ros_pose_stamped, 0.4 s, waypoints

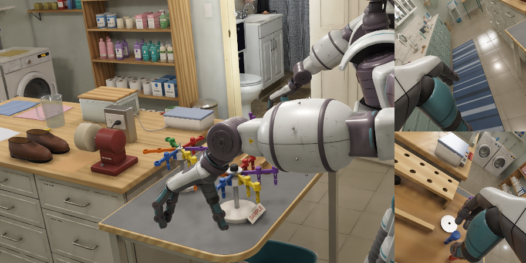R 497 -767 104, 0 0 -100, 95 -30 0, 41, tips 21 27 153, 34 89 155, 9 88 155. L 423 601 335, 0 0 -100, -100 0 0, 119, tips 21 14 152, 30 -130 154, 6 -130 154. Base. Camera 2 1582 952, 35 -87 -35, -94 -33 -9
right_pose: {position: {x: 0.4973, y: -0.7672, z: 0.1043}, orientation: {x: -0.807, y: -0.590, z: 0.001, w: 0.003}}
right_gripper: {position: 0.0405}
right_thumb: {thumb_x: 0.0211, thumb_y: 0.0274, thumb_z: 0.1535}
right_index: {index_x: 0.0339, index_y: 0.0885, index_z: 0.1548}
right_middle: {middle_x: 0.0086, middle_y: 0.0881, middle_z: 0.1547}
left_pose: {position: {x: 0.4232, y: 0.6009, z: 0.3352}, orientation: {x: -0.707, y: 0.707, z: 0.000, w: 0.000}}
left_gripper: {position: 0.1190}
left_thumb: {thumb_x: 0.0215, thumb_y: 0.0136, thumb_z: 0.1519}
left_index: {index_x: 0.0299, index_y: -0.1297, index_z: 0.1536}
left_middle: {middle_x: 0.0058, middle_y: -0.1302, middle_z: 0.1545}
base: {forward: 0.0000, left: 0.0000, turn_left: 0.000}

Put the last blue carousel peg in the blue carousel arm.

right_pose: {position: {x: 0.5001, y: -0.7661, z: 0.0866}, orientation: {x: -0.810, y: -0.587, z: 0.000, w: 0.003}}
right_gripper: {position: 0.0272}
right_thumb: {thumb_x: 0.0212, thumb_y: 0.0355, thumb_z: 0.1535}
right_index: {index_x: 0.0339, index_y: 0.0814, index_z: 0.1548}
right_middle: {middle_x: 0.0086, middle_y: 0.0821, middle_z: 0.1547}
left_pose: {position: {x: 0.4231, y: 0.6010, z: 0.3352}, orientation: {x: -0.707, y: 0.707, z: 0.001, w: 0.000}}
